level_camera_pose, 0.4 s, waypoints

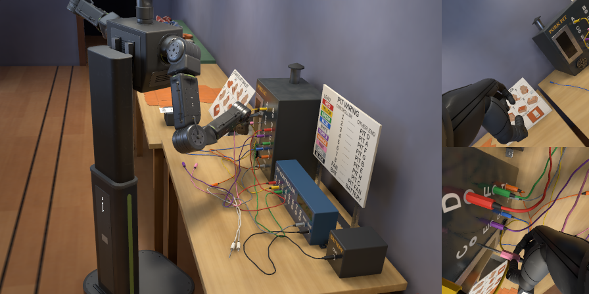R 157 766 1916, 23 6 97, -6 100 -5, 3, tips 13 28 91, 15 48 92, 6 38 53, -8 36 47, -18 35 43. L -216 641 2287, 33 94 7, -92 34 -21, 13, tips 14 -22 90, 14 -58 92, 5 -37 62, -8 -34 55, -18 -33 50. Base. Camera 994, 2 42 91, 100 -5 0
R539691729523506597494600495003t500500500i500500500m500500500r500500500l500500500 L446660822533594507408534479013t500500500i500500500m500500500r500500500l500500500 B500500500

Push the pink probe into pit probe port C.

R540692730524507597494600495000t502509497i501492496m500499500r500500501 Li500501500m500500499
